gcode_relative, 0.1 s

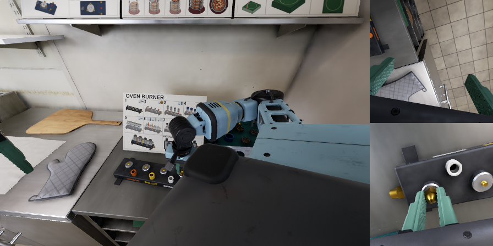R 311 -329 66, 0 1 -100, 91 41 0, 18. L 431 31 341, 0 0 -100, 0 100 0, 110. Base. Head -55 36. Camera 118 -71 539, 46 -66 -59, -82 -57 0

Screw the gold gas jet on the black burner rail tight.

T1 G91 G1 X0.3 Y0.2 Z-0.1 A0.1 B0.1 C-11.8 S0.0
